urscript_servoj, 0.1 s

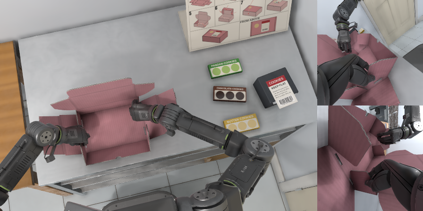R joints 29 47 -59 107 47 -33 -51, 483 -109 61, 60 0 -80, 0 100 0, 0, tips 14 36 103, 18 46 106, 2 44 105, -8 30 96, -24 41 91. L joints 32 45 -55 102 81 -63 -50, 405 121 57, -6 0 -100, -3 100 0, 0, tips 12 -35 104, 18 -44 105, 0 -45 105, -10 -40 103, -24 -41 91. Torso joints 798. Base. Camera 83 -89 1402, 28 -7 -96, -23 -97 0
servoj([0.4985, 0.8140, -1.0379, 1.8646, 0.8277, -0.5728, -0.8869]) # right
rq_move(255) # right
set_thumb([0.014, 0.036, 0.103]) # right
set_index([0.018, 0.046, 0.106]) # right
set_middle([0.002, 0.044, 0.105]) # right
set_ring([-0.008, 0.030, 0.096]) # right
set_little([-0.024, 0.041, 0.091]) # right
servoj([0.5571, 0.7818, -0.9608, 1.7812, 1.4094, -1.0988, -0.8663]) # left
rq_move(255) # left
set_thumb([0.012, -0.035, 0.104]) # left
set_index([0.018, -0.044, 0.105]) # left
set_middle([0.000, -0.045, 0.105]) # left
set_ring([-0.010, -0.040, 0.103]) # left
set_little([-0.024, -0.041, 0.091]) # left
set_torso([0.798])
set_base([0.000, 0.000, 0.0000])

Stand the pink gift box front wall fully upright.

servoj([0.5083, 0.8035, -1.0541, 1.8348, 0.8552, -0.5711, -0.9062]) # right
rq_move(253) # right
set_thumb([0.017, 0.065, 0.086]) # right
set_index([0.016, 0.025, 0.096]) # right
set_middle([0.004, 0.035, 0.101]) # right
set_ring([-0.010, 0.039, 0.102]) # right
set_little([-0.023, 0.041, 0.091]) # right
servoj([0.5815, 0.7185, -0.9726, 1.6673, 1.4183, -1.1087, -0.9189]) # left
set_thumb([0.017, -0.064, 0.086]) # left
set_index([0.016, -0.028, 0.097]) # left
set_middle([0.004, -0.034, 0.099]) # left
set_little([-0.023, -0.042, 0.092]) # left
set_torso([0.797])
set_base([0.000, 0.000, 0.0001])
